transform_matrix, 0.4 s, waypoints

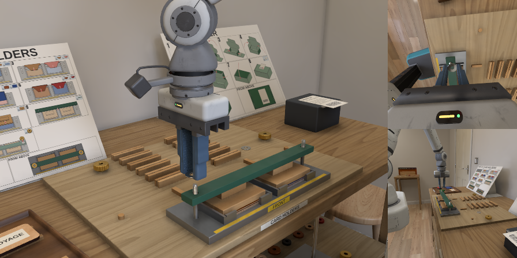R 445 214 935, 0 0 -100, 98 -21 0, 21. Base. Camera 101 644 1191, 59 -74 -33, -79 -62 -2
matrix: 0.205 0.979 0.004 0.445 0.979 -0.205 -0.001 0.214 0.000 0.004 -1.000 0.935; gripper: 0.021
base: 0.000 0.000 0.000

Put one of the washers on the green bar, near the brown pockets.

matrix: 0.205 0.979 0.001 0.440 0.979 -0.205 0.006 0.215 0.006 0.000 -1.000 0.927; gripper: 0.012
